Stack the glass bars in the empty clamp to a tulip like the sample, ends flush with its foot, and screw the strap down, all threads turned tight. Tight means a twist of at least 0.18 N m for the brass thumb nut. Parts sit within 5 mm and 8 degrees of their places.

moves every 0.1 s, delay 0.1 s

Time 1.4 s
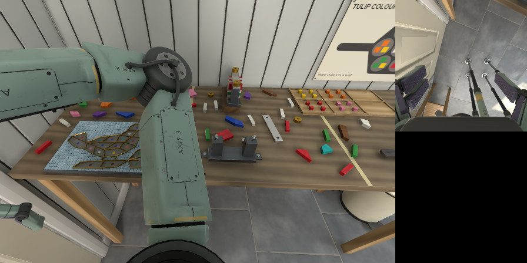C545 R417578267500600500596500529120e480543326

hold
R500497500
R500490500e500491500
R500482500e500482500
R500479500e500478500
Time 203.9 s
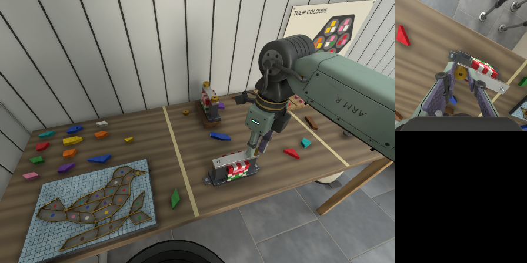C545 R537593324500600500414500449024e576544244

R500501501500558500500e501501500
R500501501500559500500e501502501
R500501501500558500500e500500500
R500501501501558500500e501503500
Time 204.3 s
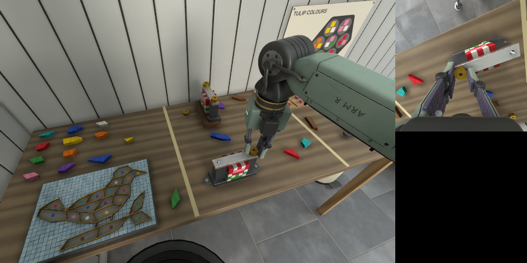C545 R537594325500600500404500529024e576544244

R501501501501558500500e500501499
R501501501500557500500e501502500
R501501501500559500500e499497499
R501501501500558500500e499497499
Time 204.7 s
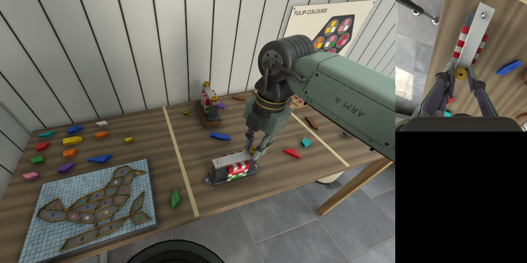C545 R537594325500600500457500590024e576543244

R501501500500558500500e501501498
R501501500500558500500e500500499
R501501500500554500510e502504501
R501501500500534500508e503507501
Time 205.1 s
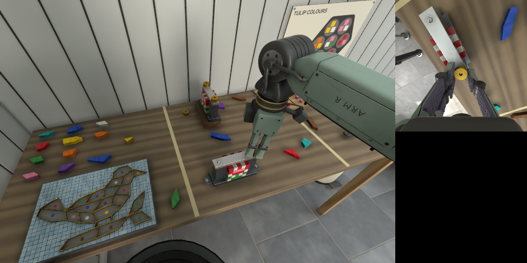C545 R537594325500600500537500593024e576543244

R500501500500514500500
R500500500
R500499500500496500500
R500500500500476500500
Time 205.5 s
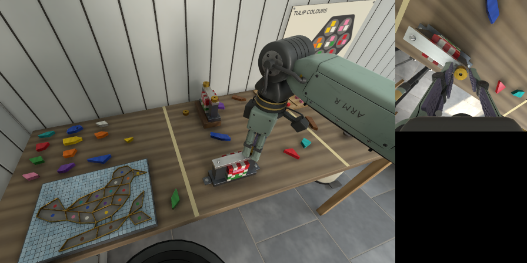C545 R537594325500600500556500583032e577545245

R500500500500455500500
R500500500500445500500e505516506
R500500500500443500500e503509503
R500500500500442500500e501502500
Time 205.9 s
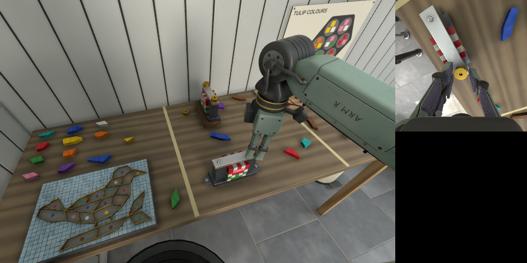C545 R537594325500600500497500600032e578551247

R500500500500443500500e501503501
R500500500500442500500e499497499
R499500500500442500500e501503501
R500500500500442500500e500499499
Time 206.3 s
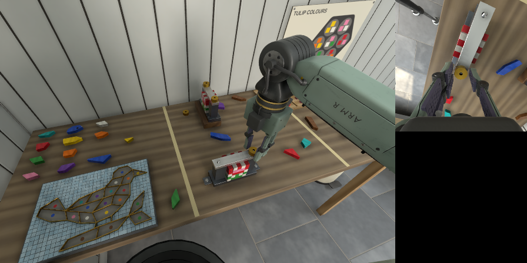C545 R537594325500600500431500572032e578551247

R500500500500441500500e500500500
R500500500500444500500e500498498
R500500500501443500500e501503499
R500500500500443500500e500500500
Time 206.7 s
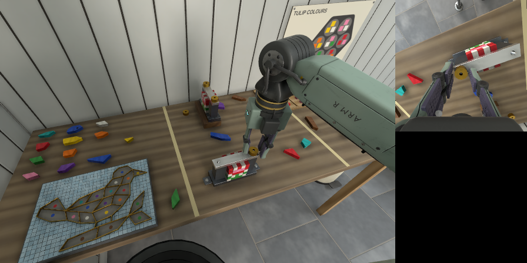C545 R537594325500600500400500497032e578551247

R500500500500443500500e499497499
R500500500500442500500e500500500
R500500500500442500500e501502500
R500500500500443500500e501503501
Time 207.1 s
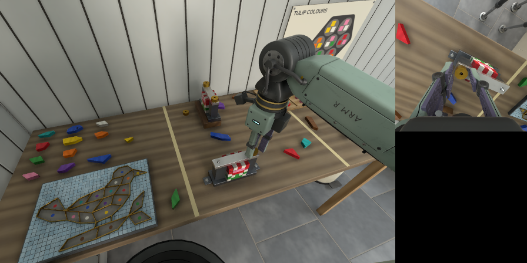C545 R537594325500600500443500418032e579551247

R500500500500443500500e499496498
R500500500500442500500e501502500
R500500500500443500500e500500500
R500500500500443500500e500500500
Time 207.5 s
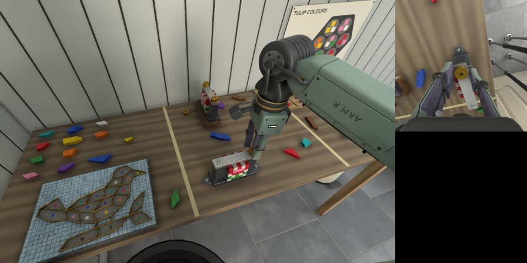C545 R537594325500600500512500401032e579551247

R501500500500443500500e500498498
R500500500501443500500e501504501
R500500500500442500500e500500500
R500500500500443500500
